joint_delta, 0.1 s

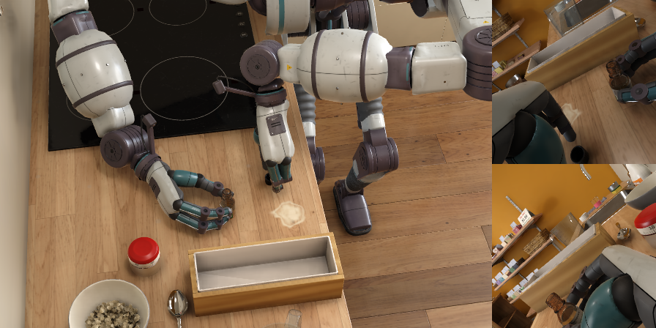R joints 49 110 -46 121 -127 -32 -70, 595 -389 36, 21 95 -25, 98 -21 3, 27, tips 23 35 153, 30 82 154, 6 82 154. L joints 142 -4 -94 111 73 -100 124, 528 -275 27, 0 0 -100, -98 -17 0, 25, tips 21 -26 153, 22 -89 155, 8 -54 93. Torso joints 291. Camera 1590 -457 1418, -62 7 -78, 14 99 -2

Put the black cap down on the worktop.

R500499500500500500499501t500499500i500501500m500500500 L509503516496512491490499t500500500i500501500m501500500
